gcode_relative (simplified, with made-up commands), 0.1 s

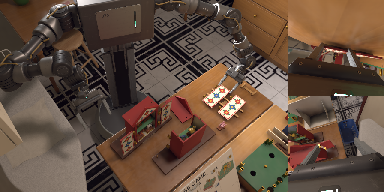R 542 -205 341, 67 24 -71, 34 -94 0, 110. L 344 581 21, 36 -73 -58, 90 44 0, 74. Base. Camera 1151 -151 1314, -56 15 -82, 27 96 -1

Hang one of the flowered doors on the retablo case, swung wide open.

T2 G91 G1 X0.6 Y-0.4 Z11.6 A0.0 B0.0 C0.0 S65.1
